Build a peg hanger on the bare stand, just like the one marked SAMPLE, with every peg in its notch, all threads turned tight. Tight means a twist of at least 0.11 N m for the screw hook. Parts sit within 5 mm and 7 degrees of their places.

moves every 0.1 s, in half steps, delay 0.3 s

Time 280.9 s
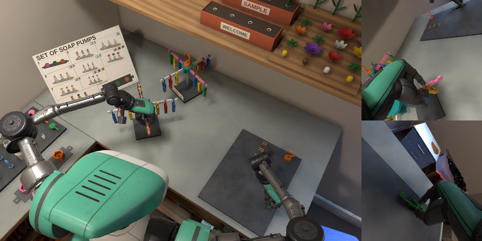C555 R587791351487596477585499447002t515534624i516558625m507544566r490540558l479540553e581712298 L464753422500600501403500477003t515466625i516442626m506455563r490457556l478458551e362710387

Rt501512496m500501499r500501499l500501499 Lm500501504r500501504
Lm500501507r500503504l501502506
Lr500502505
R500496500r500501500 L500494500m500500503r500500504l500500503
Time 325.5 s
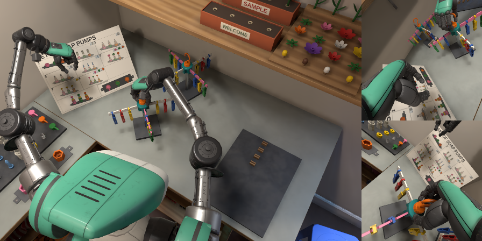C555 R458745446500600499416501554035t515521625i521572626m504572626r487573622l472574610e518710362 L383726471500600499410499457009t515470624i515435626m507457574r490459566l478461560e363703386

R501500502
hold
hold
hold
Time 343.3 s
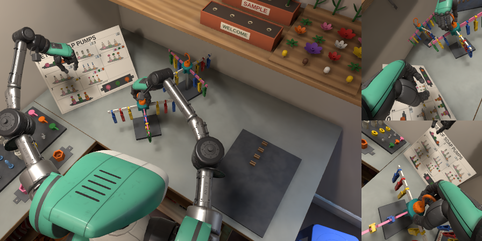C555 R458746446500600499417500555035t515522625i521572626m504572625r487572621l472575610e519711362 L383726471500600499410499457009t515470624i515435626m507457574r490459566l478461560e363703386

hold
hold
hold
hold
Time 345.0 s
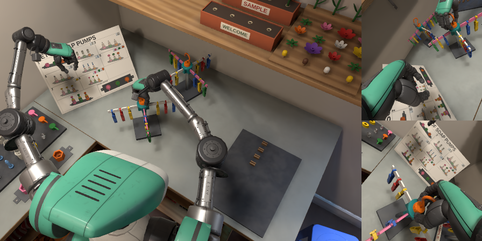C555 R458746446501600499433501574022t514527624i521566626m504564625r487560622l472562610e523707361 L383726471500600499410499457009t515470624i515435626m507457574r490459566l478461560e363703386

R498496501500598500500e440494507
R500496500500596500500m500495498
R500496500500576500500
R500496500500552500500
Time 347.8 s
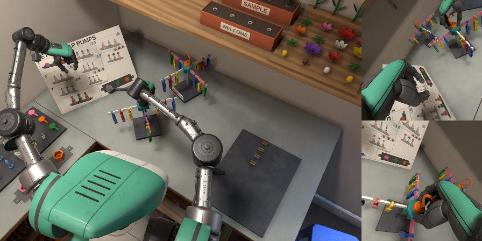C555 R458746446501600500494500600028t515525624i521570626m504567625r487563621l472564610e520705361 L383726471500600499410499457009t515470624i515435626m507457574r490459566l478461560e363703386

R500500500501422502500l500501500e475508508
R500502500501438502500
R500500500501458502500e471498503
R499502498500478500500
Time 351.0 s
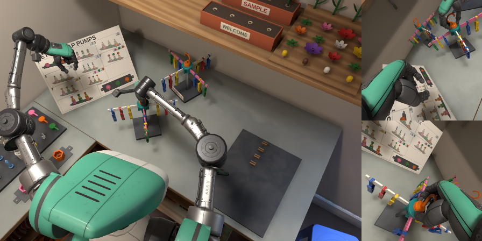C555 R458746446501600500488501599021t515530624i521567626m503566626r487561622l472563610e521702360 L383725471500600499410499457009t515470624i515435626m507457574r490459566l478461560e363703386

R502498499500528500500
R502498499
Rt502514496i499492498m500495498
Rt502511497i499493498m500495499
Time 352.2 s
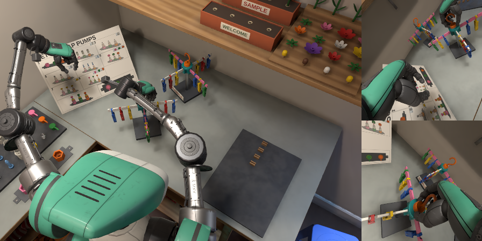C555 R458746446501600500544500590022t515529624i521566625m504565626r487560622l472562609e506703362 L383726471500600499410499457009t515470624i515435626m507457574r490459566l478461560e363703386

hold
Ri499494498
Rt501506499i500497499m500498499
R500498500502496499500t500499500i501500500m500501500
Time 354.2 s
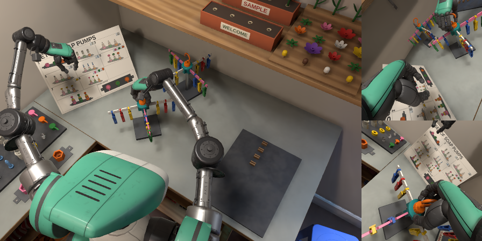C555 R458746446500600499417501556036t514521625i521572625m504572626r487573622l473575610e518710362 L383726471500600499410499457009t515470624i515435626m507457574r490459566l478461560e363703386

hold
hold
hold
R500498500500502500500t500505500i500496500m500495500r500496500l500497500
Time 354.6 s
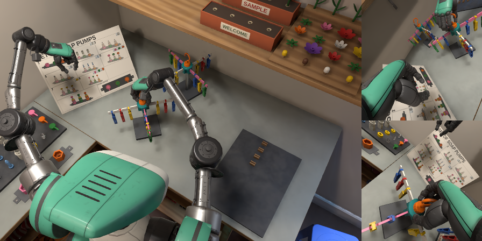C555 R458746446500600499415500553035t515522625i521572625m504572626r487573622l473575610e518711362 L383725471500600499410499457009t515470624i515435626m507457574r490459566l478461560e363703386

R500498500500504500500t500506500i500495500m500494500r500495500l500496500
R499498498500506500500t500506500i500495500m500494500r500495500
R501500497500508500500t500505500i500495500m500494500r500495500l500495500
R502500499500510500500t500500499i500495500m500494500r500495500l500495500
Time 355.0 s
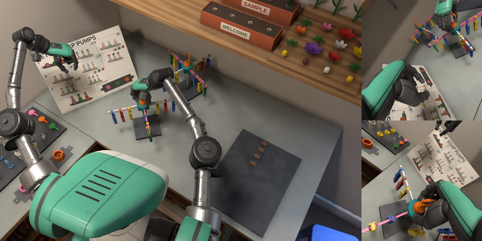C555 R458746446500600499415501553034t515523625i521571625m504571626r487572622l473574610e517711362 L383726471500600499410499457009t515470624i515435626m507457574r490459566l478461560e363703386

R500498500500516500500t500502499i500499499m500498499r500495500l500495500e513486495
R500498500500536500500t501509498i499497499m500498499r500495500l500494500
R501498497500558500500t502516496i499495498m500498498
R501498497500574500500i499494499
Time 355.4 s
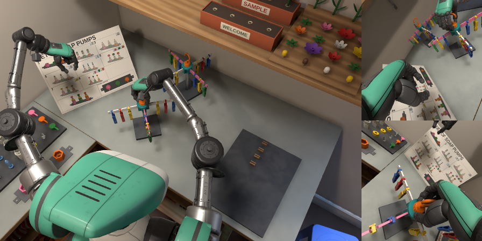C555 R458746446500600499418501557024t515527625i522566626m504565626r487565622l473568610e519710362 L383726471500600499410499457009t515470624i515435626m507457574r490459566l478461560e363703386

R499498498500582500500i500492498m500496498e503466492
R497496499500590500500t501514496i500490497m500495498e484478498
R498496501500596500500t501515496i499489497m500494498e462496507
R498496501500598500500i499489497
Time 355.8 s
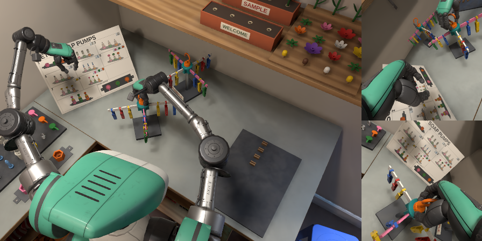C555 R458746446500600499438501578022t515529624i521567625m504565626r487560622l472563610e524704360 L383726471500600499410499457009t515470624i515435626m507457574r490459566l478461560e363703386

R501496502502596499500m501495498e426508510
R500496500502576499500t503516495
R500498500500554500500
R502498499497528499500
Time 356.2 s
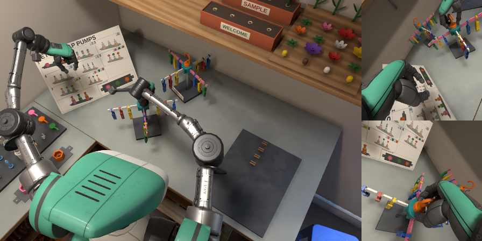C555 R458746446500600500505500600021t514529624i521566625m503564625r487560622l473562610e518702361 L383726471500600499410499457009t515470624i515435626m507457574r490459566l478461560e363703386

hold
R502498499500502500500t503514496i499492498m500496499
Rt502511497i500493498m500497499
hold
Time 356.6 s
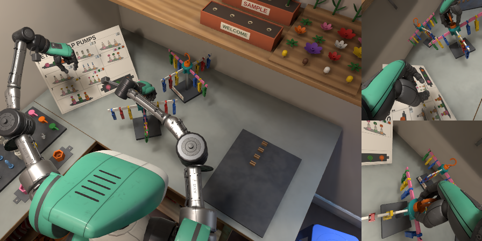C555 R458746446501600500544499590021t514529624i521566625m504564625r487560622l473562610e507703362 L383726471500600499410499457009t515470624i515435626m507457574r490459566l478461560e363703386

R500498500
hold
hold
hold
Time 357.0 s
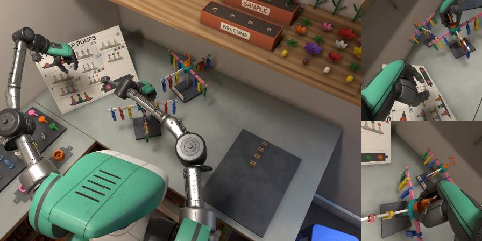C555 R458746446501600500545499589021t515529624i522567625m504564625r487560622l473562610e507703362 L383726471500600499410499457009t515470624i515435626m507457574r490459566l478461560e363703386

hold
hold
hold
hold
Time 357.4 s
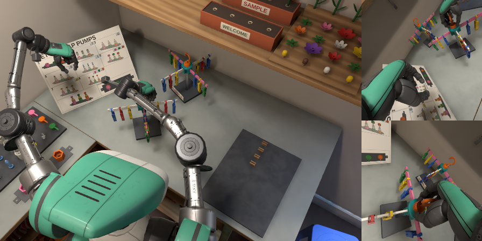C555 R458746446501600500545499589021t515529624i522566625m504564625r487560622l473562610e506703362 L383726471500600499410499457009t515470624i515435626m507457574r490459566l478461560e363703386

hold
R500498500500498500500t502510498i499494499
R499498498500496500500t501504499i500497499m500499499
R499498498500484500500t500499500i500501500m500501500
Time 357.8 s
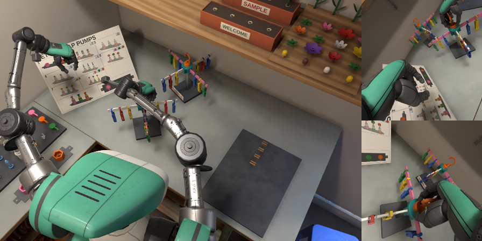C555 R458746446501600500545499589021t515529624i522566625m504564625r487560622l473562610e506703362 L383726471500600499410499457009t515470624i515435626m507457574r490459566l478461560e363703386

R499498498500470500500t500499500r500501500l500501500
R499498498500446500500t500498500i500502500m500502500r500503500l500503500
R499498498500424500500t500498500i500502500m500503500r500504500l500504500
R501498497500412500500t500495500i500504500m500505500r500506500l500506500e569516494
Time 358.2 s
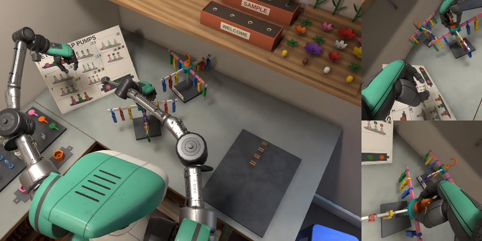C555 R458746446501600500541500591023t515528624i522567625m504565625r487560622l473562610e508703362 L383726471500600499410499457009t515470624i515435626m507457574r490459566l478461560e363703386

R501500497500408500500m500505500r500510500l500510500
R502500499500410500500i499502500e537526496
R503502501499412503500e515520500
R501500502499416503500e493508503
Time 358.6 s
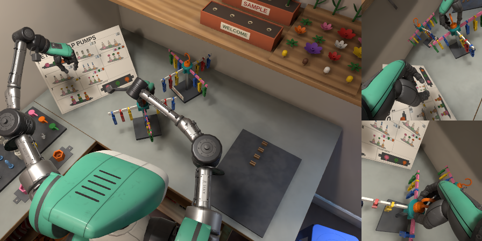C555 R458746446501600500494500600029t515525624i522570625m504568625r487564622l472566610e520706361 L383726471500600499410499457009t515470624i515435626m507457574r490459566l478461560e363703386

R500500500501422502500e475508508
R497500499501438502500e468504506
R499500498500458500500
R500500500500480500500
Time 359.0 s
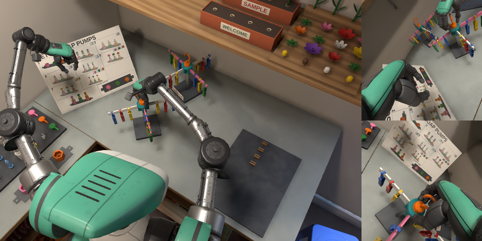C555 R458746446501600499437501578035t515522624i521572625m504572625r487572622l472574610e523709361 L383726471500600499410499457009t515470624i515435626m507457574r490459566l478461560e363703386

R500498500500492500500
R502500499
hold
hold
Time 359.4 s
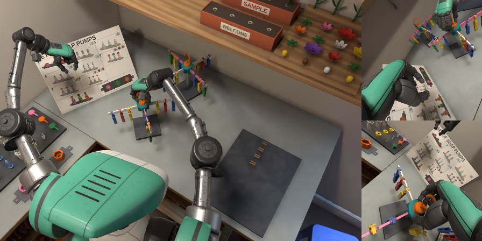C555 R458746446500600499416501554035t515522624i521572625m504572625r487573622l472574610e518710362 L383726471500600499410499457009t515470624i515435626m507457574r490459566l478461560e363703386

hold
hold
hold
hold
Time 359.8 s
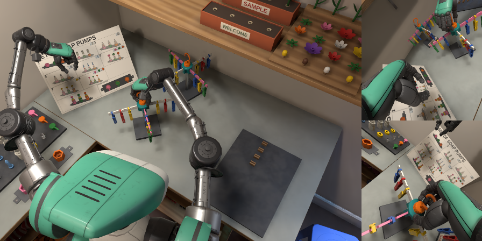C555 R458746446500600499415501553035t515522624i521572625m504572625r487573622l472574610e517710362 L383726471500600499410499457009t515470624i515435626m507457574r490459566l478461560e363703386

hold
hold
hold
hold
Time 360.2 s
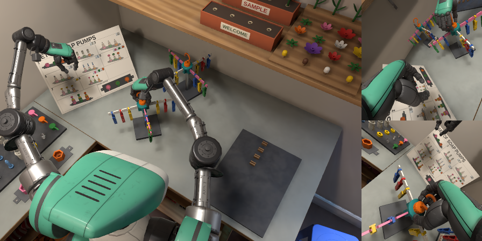C555 R458746446500600499415501553035t515522624i521572625m504572625r487573622l472574610e517710362 L383726471500600499410499457009t515470624i515435626m507457574r490459566l478461560e363703386

R500498500500502500500t500503500i500498500m500497500r500498500l500499500
R500498500500504500500t500506500i500495500m500495500r500495500l500496500
R500500500502506499500m500495500
R501500497502508499500t500505500i500495500m500495500r500495500l500496500
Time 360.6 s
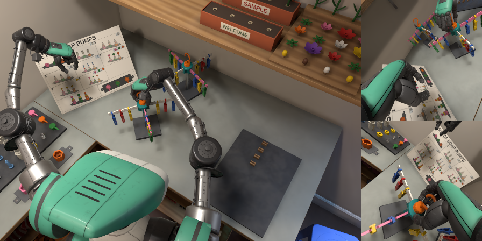C555 R458746446500600499415501553035t515522624i521572625m504572625r487573622l472574610e517710362 L383726471500600499410499457009t515470624i515435626m507457574r490459566l478461560e363703386

R501498497500510500500t500499500i500495500m500495500r500495500l500495500
R500498500500516500500i500495500m500495500r500495500l500495500
R498498501500536500500i500500499m500494500r500495500l500494500
R500498500500556500500t501507498i500498499m500500499r500495500l500494500
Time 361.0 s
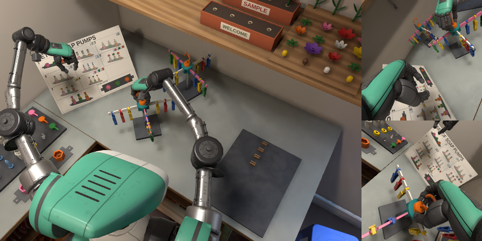C555 R458746446501600500417501556025t515527625i521567625m504566625r487567622l472570610e519710362 L383726471500600499410499457009t515470624i515435626m507457574r490459566l478461560e363703386

R501498497500574500500t502515497i500496499m500500499e521456487
R501498497500584500500t502520495i500492498m500498498e503462492
R499498498500590500500i499490497m500495498e484478498
R497498499501594502500i499488497m500494498r500499500e465494505
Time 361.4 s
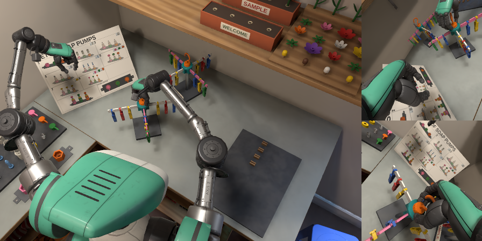C555 R458746446501600499433501574024t514525624i521565625m504562626r487561622l472564610e523707361 L383726471500600499410499457009t515470624i515435626m507457574r490459566l478461560e363703386

R498498501501598502500l500499500
R500498500500596500500e426500508
R501496502500576500500
R500498500500554500500e444512505
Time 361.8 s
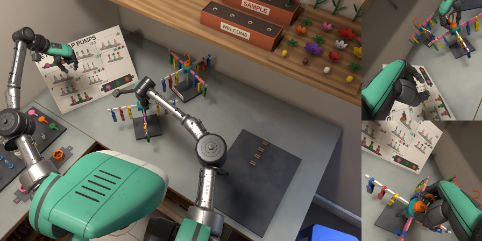C555 R458746446501600500488500599021t514529624i521566625m504564625r487559622l472561610e521702360 L383725471500600499410499457009t515470624i515435626m507457574r490459566l478461560e363703386

R502498499500528500500
R502498499
hold
hold
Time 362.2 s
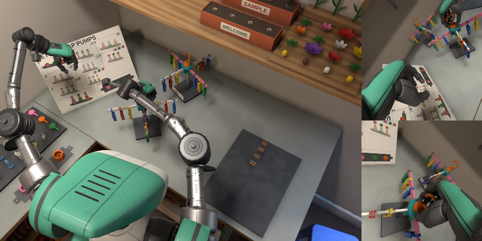C555 R458746446500600500541500591021t514529624i521565626m503564625r487558622l472560610e508703362 L383726471500600499410499457009t515470624i515435626m507457574r490459566l478461560e363703386

hold
hold
hold
hold
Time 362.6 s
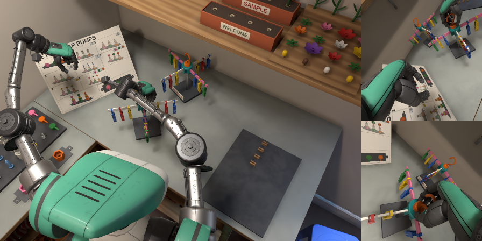C555 R458746446500600500545500589021t514529624i521565626m503564625r487558622l472560610e507703362 L383726471500600499410499457009t515470624i515435626m507457574r490459566l478461560e363703386

hold
hold
hold
hold
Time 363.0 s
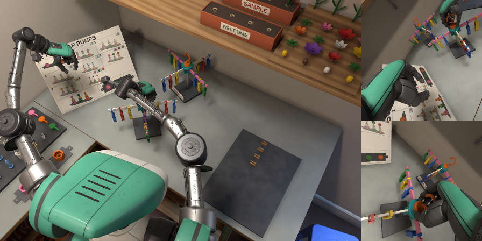C555 R458746446500600500545500590021t514529624i521565626m503564625r487558622l472560610e507703362 L383726471500600499410499457009t515470624i515435626m507457574r490459566l478461560e363703386

hold
Rt502512497i499492498m501496499
R500498500501496497500t501503499i500498499m500499499
R500498500501484497500t500499500i500501500m500501500r500501500l500501500
